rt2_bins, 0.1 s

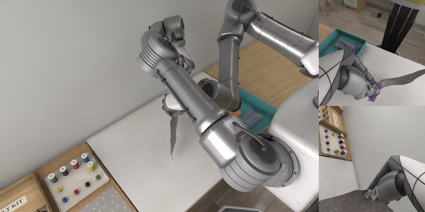R 454 156 1136, 40 -20 -90, 72 67 17, 0, tips 17 43 136, 18 55 136, 7 48 67, -11 46 60. L 587 9 1137, -6 61 -79, 67 62 42, 0, tips 17 -41 136, 18 -56 136, 7 -48 68, -12 -47 60. Base. Camera -22 549 1783, 58 -41 -70, -62 -79 -5

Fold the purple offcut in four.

0 126 124 128 129 129 135 255 128 128 128 128 128 128 128 128 128 128 128 128 130 128 128 126 127 134 255 128 128 128 128 128 128 128 128 128 128 128 128 128 128 128
